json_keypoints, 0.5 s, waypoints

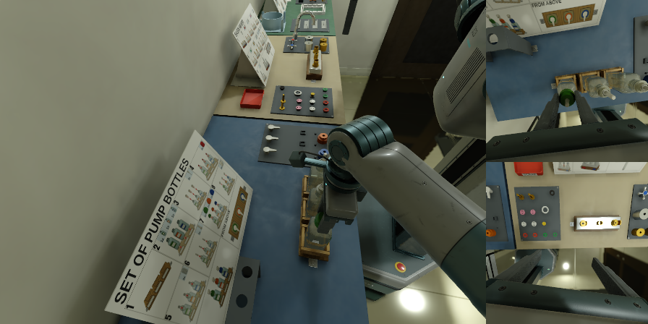R 439 -381 277, 0 0 -100, 0 -100 0, 128. L 383 462 149, 0 0 -100, 16 -99 0, 39. Base. Camera 441 742 662, 28 -58 -77, -93 -36 -7
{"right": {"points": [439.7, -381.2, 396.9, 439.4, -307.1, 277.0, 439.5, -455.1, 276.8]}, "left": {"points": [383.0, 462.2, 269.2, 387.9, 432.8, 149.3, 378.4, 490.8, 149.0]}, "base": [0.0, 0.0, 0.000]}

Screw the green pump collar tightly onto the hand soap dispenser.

{"right": {"points": [439.4, -381.3, 396.9, 439.3, -307.2, 277.0, 439.3, -455.2, 276.8]}, "left": {"points": [383.3, 462.6, 268.9, 389.0, 427.0, 149.0, 377.3, 497.8, 148.9]}, "base": [0.4, 0.8, 0.000]}
